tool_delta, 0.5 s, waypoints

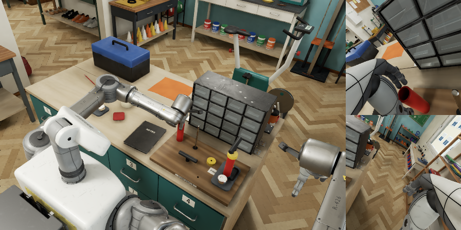R 456 663 495, -1 100 0, 81 1 59, 104, tips 9 -10 133, 25 112 135, 7 113 135, -11 113 131. L 94 885 1005, 0 100 0, 2 0 -100, 52, tips 13 -16 134, 26 -84 136, 7 -85 135, -11 -43 71. Base. Camera 1026, 4 64 77, 100 -6 0

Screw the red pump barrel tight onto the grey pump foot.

R500500500 L500500505500500500490t501494500i499506500m500504499r500500500 B500500500
